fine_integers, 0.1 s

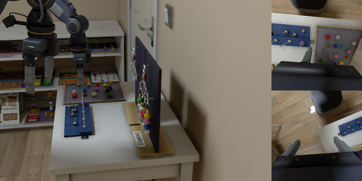R 377 -312 268, -11 2 -99, 30 95 -2, 110. L 482 129 98, 0 1 -100, 0 100 1, 30. Base. Camera 486 -1196 594, 15 91 -38, 99 -16 0
37679,-31153,26796,-4659,-29895,12,11000,48217,12851,9818,-35,-31404,-83,2970,0,0,0

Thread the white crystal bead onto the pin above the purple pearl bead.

37669,-31123,26811,-4661,-29899,27,11000,47918,18484,9444,-28,-31389,13,2970,17,2,-6
